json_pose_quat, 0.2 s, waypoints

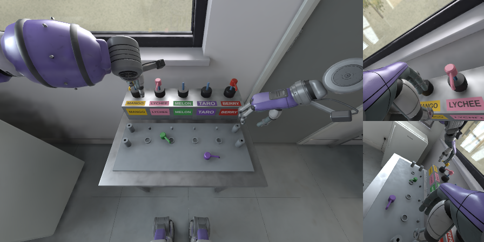R 406 -243 186, 1 2 -100, 31 95 2, 38, tips 15 20 124, 24 73 126, 6 73 125, -10 41 66. L 550 165 202, 5 3 -100, -90 -43 -6, 38, tips 15 -20 124, 23 -73 126, 7 -73 125, -10 -40 66. Base. Head 0 55. Camera 156 0 547, 57 0 -82, 0 -100 0
{"right": {"position": [0.406, -0.243, 0.186], "rotation": [0.002, 0.156, 0.988, 0.008], "gripper": 0.038, "thumb": [0.015, 0.020, 0.124], "index": [0.024, 0.073, 0.126], "middle": [0.006, 0.073, 0.125], "ring": [-0.010, 0.041, 0.066]}, "left": {"position": [0.550, 0.165, 0.202], "rotation": [0.026, -0.846, 0.533, -0.013], "gripper": 0.038, "thumb": [0.015, -0.020, 0.124], "index": [0.023, -0.073, 0.126], "middle": [0.007, -0.073, 0.125], "ring": [-0.010, -0.040, 0.066]}, "base": [0.000, 0.000, 0.000], "head": [0.001, 0.961]}

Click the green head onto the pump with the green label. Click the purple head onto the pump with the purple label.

{"right": {"position": [0.378, -0.190, 0.143], "rotation": [-0.002, -0.122, 0.992, 0.016], "thumb": [0.016, 0.019, 0.124], "index": [0.024, 0.074, 0.126], "ring": [-0.010, 0.041, 0.065]}, "left": {"position": [0.490, 0.125, 0.156], "rotation": [0.019, -0.686, 0.727, -0.021], "thumb": [0.015, -0.021, 0.124], "ring": [-0.010, -0.040, 0.065]}, "base": [0.000, 0.000, 0.001], "head": [-0.017, 0.955]}
